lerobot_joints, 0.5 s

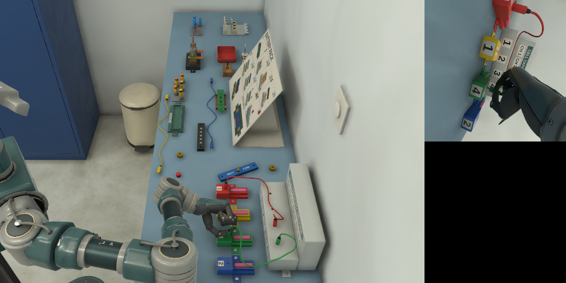R joints 95 49 -116 118 -156 103 -134, 535 -294 51, 6 -88 -47, 100 8 -3, 0, tips 17 38 105, 18 57 108, 6 45 63, -10 43 56, -22 42 51. Torso joints 565. Base. Camera 137 -803 1040, 39 61 -69, 84 -54 1
{"j1.pos": 95.3, "j2.pos": 48.7, "j3.pos": -116.3, "j4.pos": 118.1, "j5.pos": -156.2, "j6.pos": 102.9, "j7.pos": -133.6, "grip.pos": 0, "thumb_x.pos": 16.7, "thumb_y.pos": 38.0, "thumb_z.pos": 105.2, "index_x.pos": 18.4, "index_y.pos": 57.4, "index_z.pos": 108.1, "middle_x.pos": 6.4, "middle_y.pos": 45.4, "middle_z.pos": 62.7, "ring_x.pos": -9.9, "ring_y.pos": 43.0, "ring_z.pos": 55.8, "little_x.pos": -21.9, "little_y.pos": 41.7, "little_z.pos": 50.6, "t1.pos": 565.4, "forward.pos": 0.0, "left.pos": 0.0, "turn_left.pos": 0.0}

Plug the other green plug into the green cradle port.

{"j1.pos": 93.3, "j2.pos": 49.0, "j3.pos": -116.7, "j4.pos": 118.9, "j5.pos": -159.0, "j6.pos": 102.2, "j7.pos": -129.2, "grip.pos": 0, "thumb_x.pos": 22.0, "thumb_y.pos": 62.6, "thumb_z.pos": 86.7, "index_x.pos": 25.6, "index_y.pos": 28.3, "index_z.pos": 81.9, "middle_x.pos": 6.4, "middle_y.pos": 45.4, "middle_z.pos": 62.7, "ring_x.pos": -10.0, "ring_y.pos": 43.3, "ring_z.pos": 55.8, "little_x.pos": -21.5, "little_y.pos": 41.8, "little_z.pos": 50.5, "t1.pos": 565.1, "forward.pos": -0.1, "left.pos": 0.1, "turn_left.pos": 0.0}
